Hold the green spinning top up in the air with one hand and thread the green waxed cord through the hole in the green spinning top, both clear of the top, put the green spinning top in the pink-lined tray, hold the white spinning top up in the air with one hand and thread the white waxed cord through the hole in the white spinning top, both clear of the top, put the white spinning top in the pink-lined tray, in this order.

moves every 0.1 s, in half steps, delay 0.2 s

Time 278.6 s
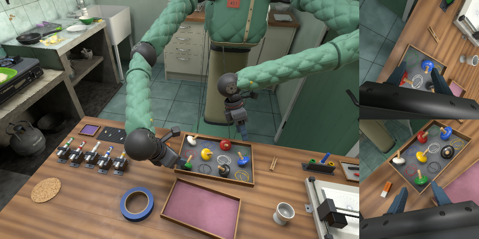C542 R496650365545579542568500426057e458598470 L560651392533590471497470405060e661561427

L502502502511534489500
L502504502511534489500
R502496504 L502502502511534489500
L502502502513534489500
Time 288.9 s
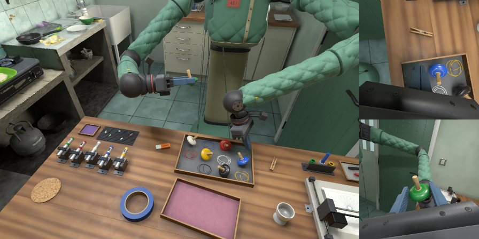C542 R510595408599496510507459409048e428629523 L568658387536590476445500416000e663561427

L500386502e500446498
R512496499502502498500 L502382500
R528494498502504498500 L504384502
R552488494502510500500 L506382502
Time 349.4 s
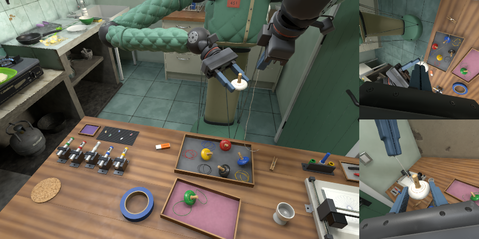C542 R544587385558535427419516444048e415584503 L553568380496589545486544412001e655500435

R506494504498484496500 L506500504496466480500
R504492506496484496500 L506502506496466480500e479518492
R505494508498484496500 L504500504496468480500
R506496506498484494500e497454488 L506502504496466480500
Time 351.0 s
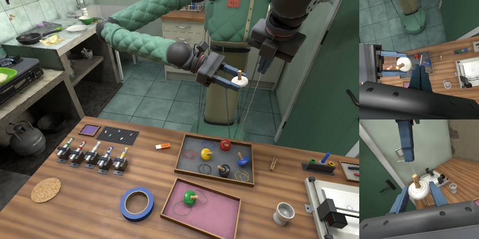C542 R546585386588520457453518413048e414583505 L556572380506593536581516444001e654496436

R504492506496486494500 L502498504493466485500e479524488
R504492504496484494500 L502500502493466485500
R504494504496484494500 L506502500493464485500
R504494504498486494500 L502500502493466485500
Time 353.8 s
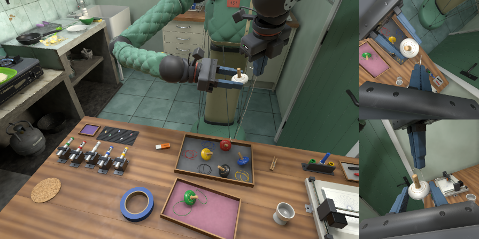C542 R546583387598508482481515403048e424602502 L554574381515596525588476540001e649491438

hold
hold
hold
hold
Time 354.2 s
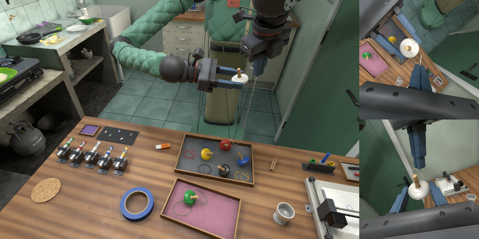C542 R546583387598508482481515403048e424602502 L554574381515596525588475540001e649491438

hold
hold
hold
hold
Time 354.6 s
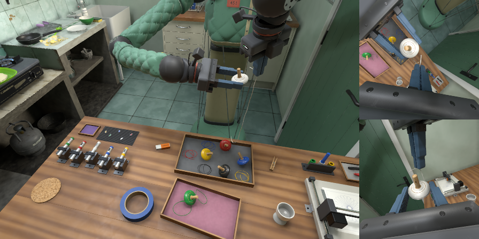C542 R546583387598508482481515403048e424602502 L554574381515596525588476540001e649491438

R502498502494504504500 L502498502498496496500
R500498500489510507500 L502498500496490494500
R498496496483516509500 L500496500491482491500
R498496494477520514500 L502496500489474487500
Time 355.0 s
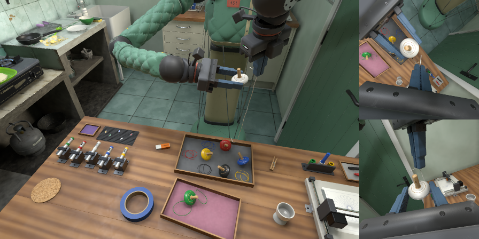C542 R546583387598509480479512403048e423602503 L554575381516595525587474542001e648491438

R500496494475522518500 L500498500487472485500
R498498494475522518500 L500498498485472485500e461512495
R498498494475520520500 L500498498485472487500e471524488
R498498494475520520500 L502500498487474489500
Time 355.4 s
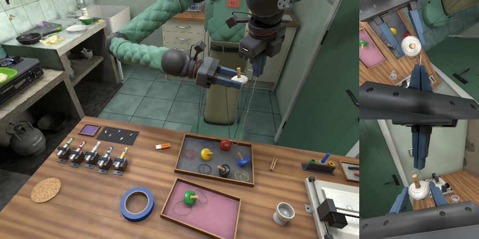C542 R545583386593513467467497406048e420598505 L553575381520596521577471556001e645488439

R498496494481516516500 L500500500489482491500
R500498498487510511500 L494498504494488494500
R500496500494506506500 L493498509
L493498509
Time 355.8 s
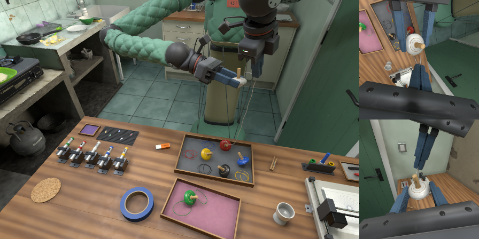C542 R544584384585518451456475414048e414588506 L552575380526595516563471572001e641487440

L496498506
hold
L504498502
hold
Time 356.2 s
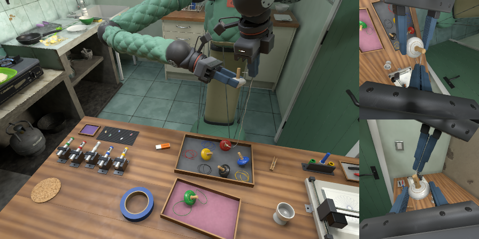C542 R543584384584519449454473415048e414586506 L550575381526595516561471573001e640487440

R504496504
hold
hold
R504496504
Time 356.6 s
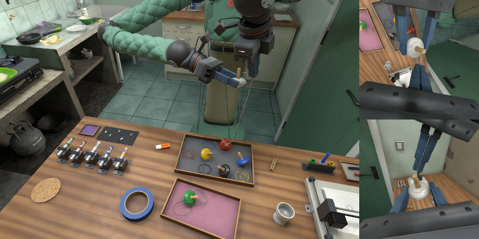C542 R543584384584519449454473415048e414586506 L551575381526595516561471573001e640487440

hold
hold
hold
L500498504
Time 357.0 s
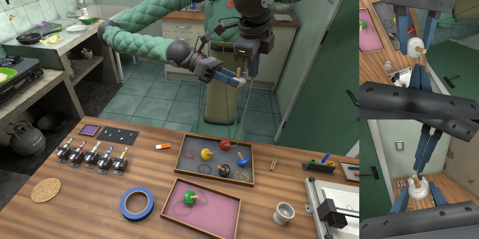C542 R543584384584519449454473415048e414586506 L550575381526595516561471573001e640487440

L497498508
R504496504 L495498508
L495498508
L493498509498498500500
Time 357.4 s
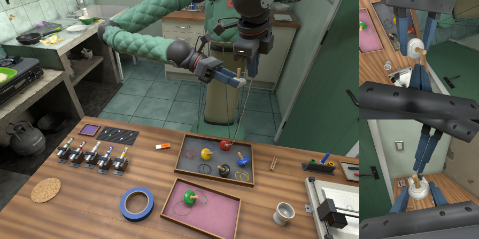C542 R543584384584519449454473415048e414586506 L550575382526595516561471573001e640488440

L491500511498496500500
L491500511498494500500
L491500511498494498500
L493498509496496494500
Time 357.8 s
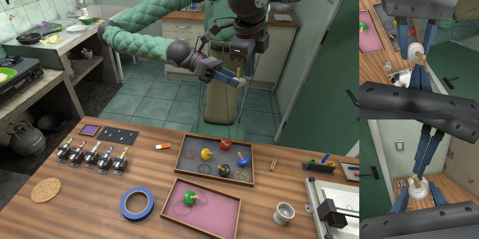C542 R544583384584519449454473415048e414586506 L547576383525595516560472575001e638487440

L493496509495498490500
hold
L502496504498500498500
hold
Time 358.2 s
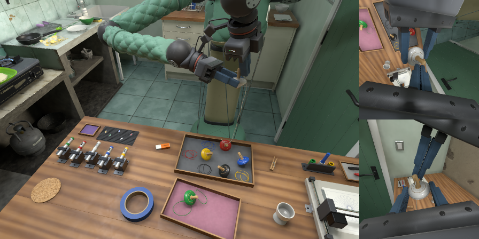C542 R544583384584519449454473415048e414586506 L546576384529595514557471577001e635487440

hold
hold
hold
hold
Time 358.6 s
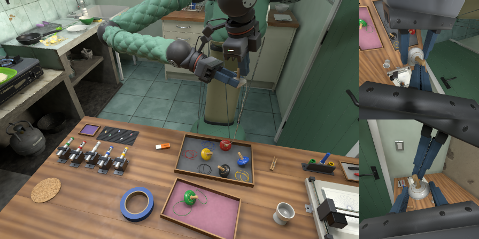C542 R544584384584519449454473415048e414586506 L546576384530595513557471577001e635486441

hold
hold
hold
hold
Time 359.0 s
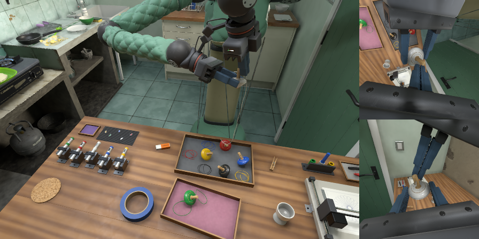C542 R543583384584519449454473415048e414586506 L545576384530595513557471577001e635486441

hold
hold
hold
hold
L502498502500500500508
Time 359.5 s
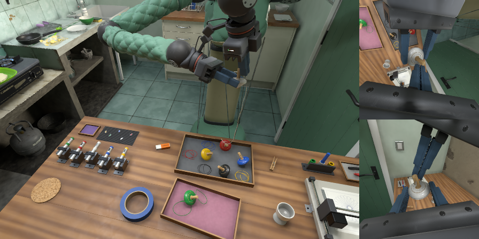C542 R544583384584519449454473415048e414586506 L545576384530595513557471577001e635486441

hold
hold
hold
L502494504
L500484502
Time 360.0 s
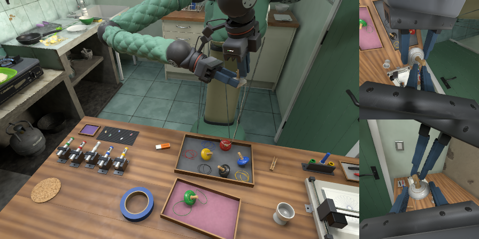C542 R543584384584519449454473415048e414586506 L545576384530595513557471577008e635486441

L498476498
L498470496e476508498
L496470500496500504503e484504499
L494470506491500515500e510498501
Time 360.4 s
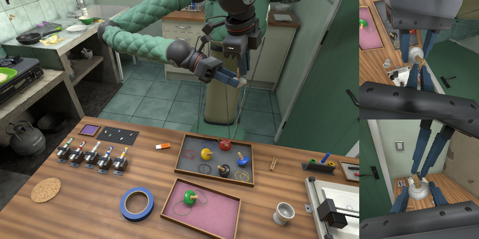C542 R544583384584519449454473415048e414586506 L545573384530595513557471577008e634485441

L495476512486498525500e536496501
L495478516482496531500
L493482519481496534500
L493496519481496534500
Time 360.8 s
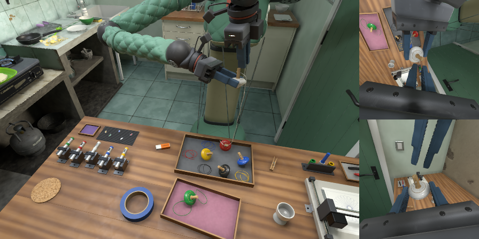C542 R543584384584519449454473415048e414586506 L543568385518598506559484579011e643480444

L491506519481496536500
L491514517481496536500e552514498
L493518515484496531500
L493522513488496523500
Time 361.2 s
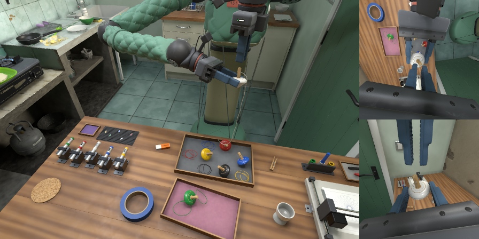C542 R544583384584519449454473415048e414586506 L541568388493599492557510581011e658478446

L494524506493498515500
L496524502497500508500
R502496502 L496524500
L498518500
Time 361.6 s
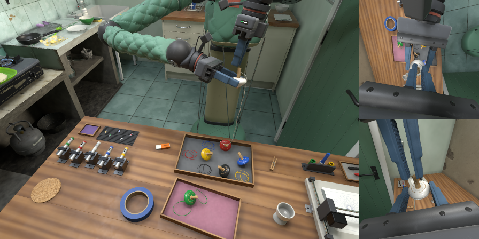C542 R544583384584519449454473415048e414586506 L539573390479597485553525581011e663481446

L498512500
R504496504
L502500502
hold
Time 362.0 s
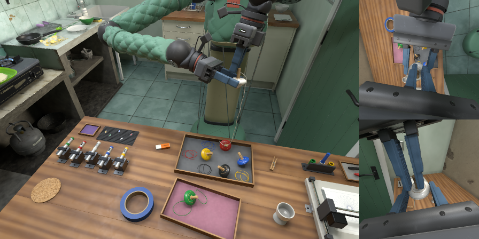C542 R543583384584519449454473415048e414586506 L538578389478596484553525581011e662482444

hold
L504486506e490506495
L509474507
L513462507506500502500
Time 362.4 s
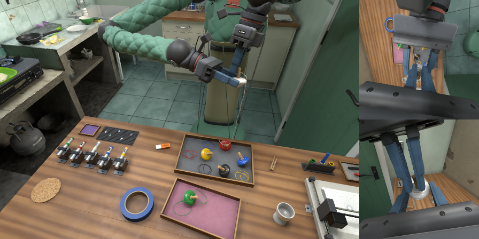C542 R543583384584519449454473415048e414586506 L538577389478596485553525581011e662482445

L520460502512498503500
L528470496524498504500
L531488488533498505500
L532504479537496507500e509574463
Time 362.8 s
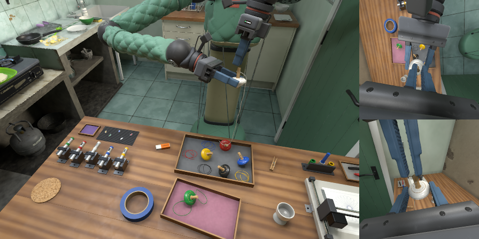C542 R543583384584519449454473415048e414586506 L541570390477597493552519584011e667483445

L530512478537496507500e501572466
L528518480535498505500
L525520484530498504500
L515522493522498502500
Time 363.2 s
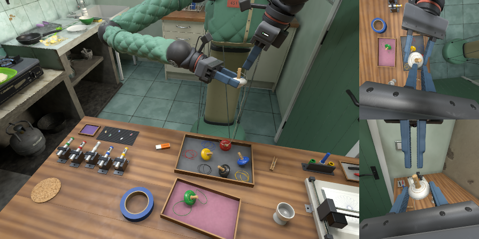C542 R544584384584519449454474415048e414586506 L547573385472594518549498587011e671496439

L508526501512498501500
L501522508
L499518508
L498508506500500500500
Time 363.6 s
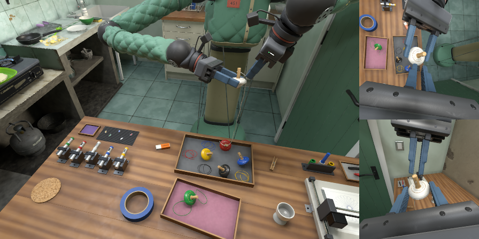C542 R544583384584519449454473415048e414586506 L549578384471592527548489587011e671503437

hold
hold
L502498502
hold
L502498504
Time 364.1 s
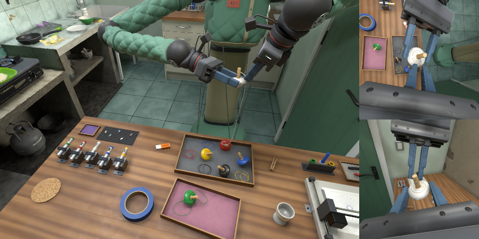C542 R543583384584519449454473415048e414586506 L548580384471592528548489587011e671504436

L502500504500500500497
hold
hold
hold
L502496502500500500497
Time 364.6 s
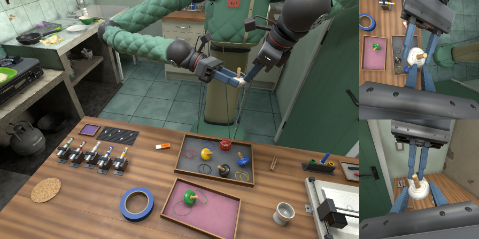C542 R543583384584519449454473415048e414586506 L548580384471592528548489587006e670504436

hold
hold
L502496504496502496500
L502494504493502489500e461490495
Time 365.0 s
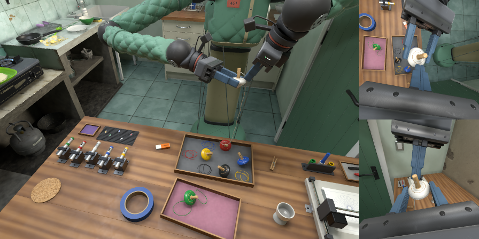C542 R543583384584519449454473415048e414586506 L548580384471592528548489587000e670504436

L500492504491502483500
L498492504486504479500
L498492504486504477500
L500490502486502477500e434472501
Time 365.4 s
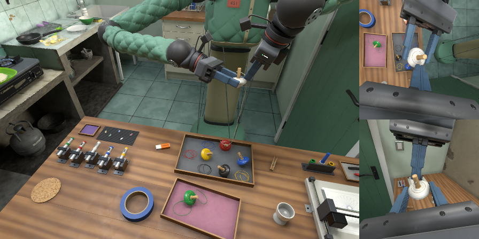C542 R544583384584519449454473415048e414586506 L548580384480595523549489587000e664498437

L500492502486502477500e432472503
L500490504486504477500
L498492506486504477500
L498492504486502477500
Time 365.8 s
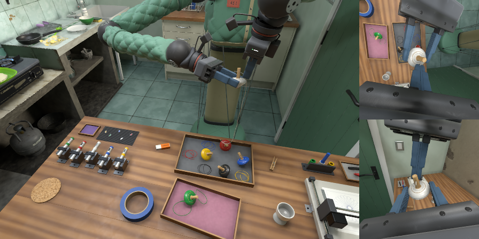C542 R543583384584519449454473415048e414586506 L547579385497599514549489587000e654489440

L498494504488502481500
L500494504493502485500
hold
L502496502498500496500
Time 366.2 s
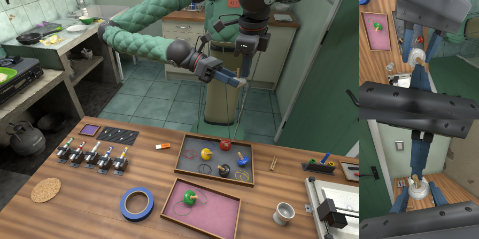C542 R543583384584519449454473415048e414586506 L546578385512599505549489587000e646484442

hold
hold
hold
hold
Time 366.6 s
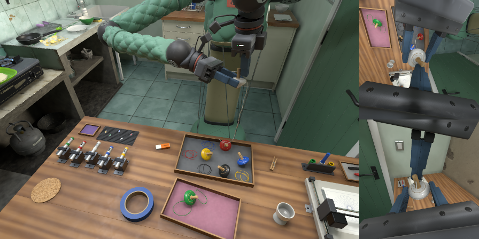C542 R544583384584519449454473415048e414586506 L546577385515599504549489587000e645483442

hold
hold
hold
hold
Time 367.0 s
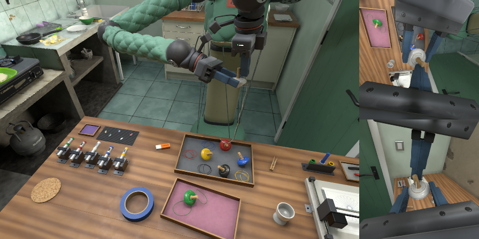C542 R543583384584519449454473415048e414586506 L546577385515599504549489587000e645483442

L504496502500500502509
hold
L504496504500500500500
hold
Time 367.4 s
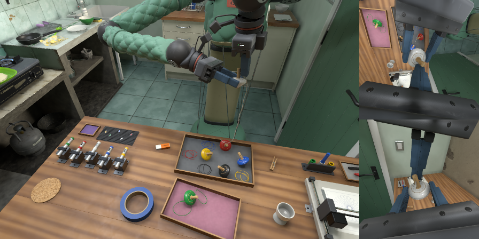C542 R543583384584519449454473415048e414586506 L546577385514599504549489587000e645483442

hold
L502490502
L502480500
L502472500
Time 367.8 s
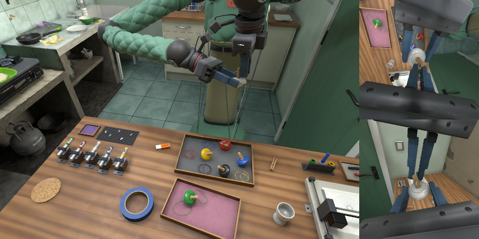C542 R543583384584519449454473415048e414586506 L546577385514599504549489587008e645483442

L502468500498500502504e484502497
L496466506495502510500
L491466515489504519500
L489474519486506527500
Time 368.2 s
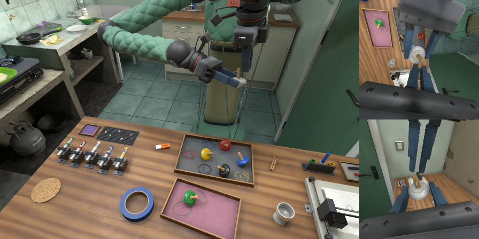C542 R543583384584519449455473415048e414586506 L545571385512599503550492586012e647480444

L487482519482506531500
L485498519483506533500
L483512519482506531500e538520495
L485522513486504525500e521522490
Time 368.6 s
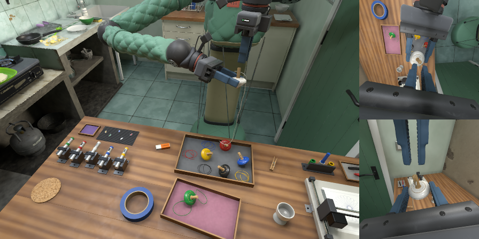C542 R544583384584519449454473415048e414586506 L542568388491599491553513584012e659479446

L489524509491502515500e505526486
L492524503497502508500e494530480
L494526500e484530481
L498520498
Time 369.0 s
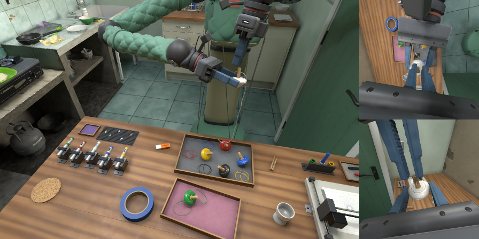C542 R543583384584519449454473415048e414586506 L539573390478596484552525581012e663480446

L500516500
hold
hold
hold
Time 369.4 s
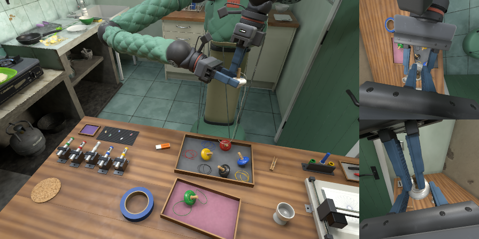C542 R544583384584519449455473415048e414586506 L538578389478596485553525581012e662482445

L502498502
L502498502500500500488
L502498502
hold
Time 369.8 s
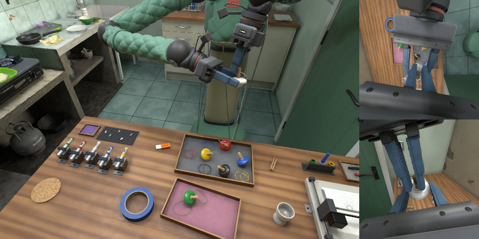C542 R544583384584519449454473415048e414586506 L538577389478596485553525581012e662482445

hold
hold
L503496508
L499496514
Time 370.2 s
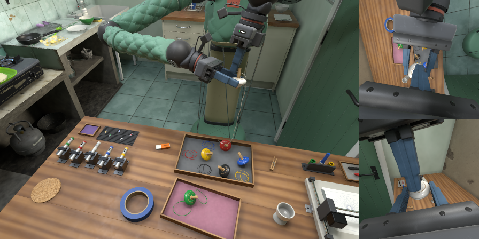C542 R543583384584519449454473415048e414586506 L538578389478596485553525581000e662482444

R504498496 L500494526
R503500484 L501492538
R504502470 L504488550
R503504456 L507486558e496486506
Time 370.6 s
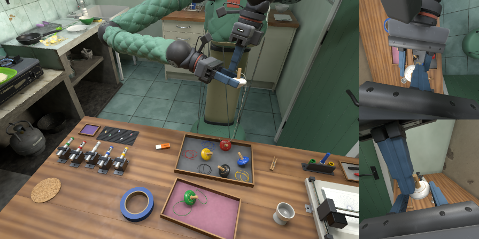C542 R543584383584519449454473415048e414586506 L538577393478596485553525581000e662481445

R500504450 L507486560
R500504448 L505488560
R499506458 L504490550
R502502470 L505492534
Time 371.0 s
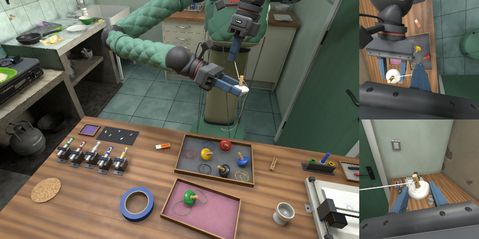C542 R543585372584519449455473415048e421591500 L538575406478596484553525581000e664475449

R501500484 L503494518
L503496508
hold
hold
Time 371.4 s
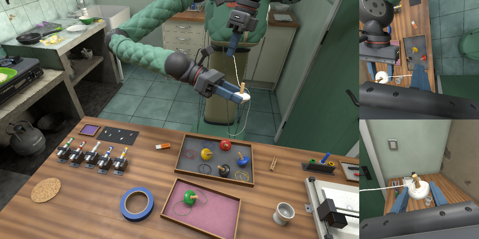C542 R543586367584519449455473415048e423593497 L538574410478596484553525581000e665473450

hold
hold
hold
R504496502
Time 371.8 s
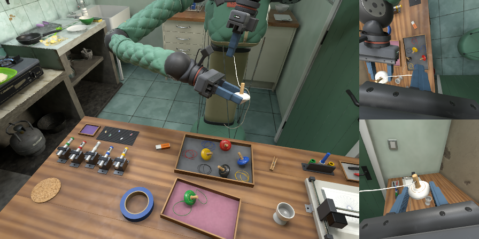C542 R543586368584519449454473415048e423592497 L538574410478596485553525581000e665474450

hold
hold
hold
hold
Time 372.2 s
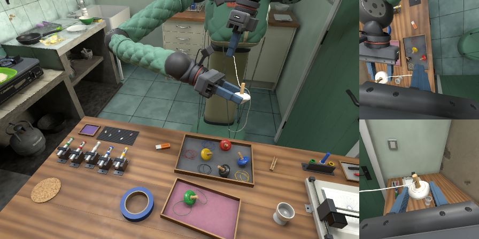C542 R543586367584519449454473415048e423592497 L538574410478596485553525581000e665474450

hold
hold
hold
hold
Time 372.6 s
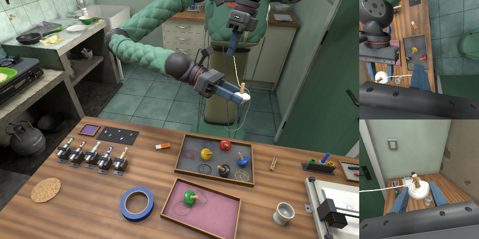C542 R543586367584519449454473415048e423592497 L538574410478596485553525581000e665474450

hold
hold
hold
hold
